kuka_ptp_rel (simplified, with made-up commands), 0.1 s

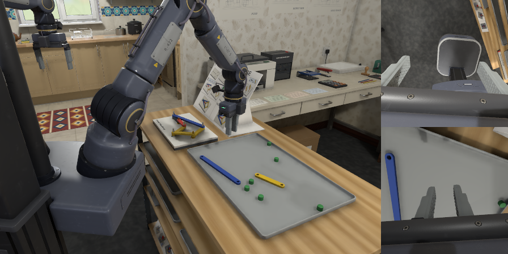R joints 22 28 -26 97 -4 44 -97, 366 -502 98, -1 1 -100, 82 -57 -1, 28. L joints -16 9 0 97 -19 79 21, 402 192 327, 0 0 -100, 0 -100 0, 110. Torso joints 558. Base. Camera -544 -484 536, 89 14 -42, 14 -99 -2

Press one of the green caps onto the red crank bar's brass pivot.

R: PTP_REL {A1 3.02, A2 0.92, A3 -0.09, A4 -2.91, A5 1.64, A6 1.26, A7 -0.45}
